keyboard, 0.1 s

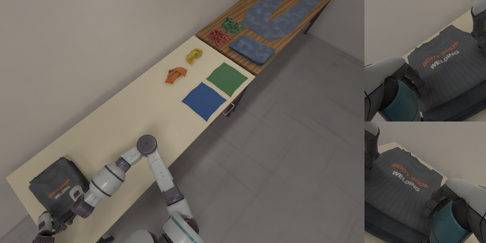R -591 1267 83, -5 100 5, -73 -7 68, 57, tips 21 20 153, 30 96 155, 6 99 154. L -718 1265 -56, -5 100 4, 73 6 -68, 54, tips 21 -21 153, 30 -96 155, 6 -96 154. Base. Camera 2178, 2 90 43, 100 -2 0

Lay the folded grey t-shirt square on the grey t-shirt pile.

R> a1 r14 q1 l1 z4 L> a1 r14 w1 l1 z6
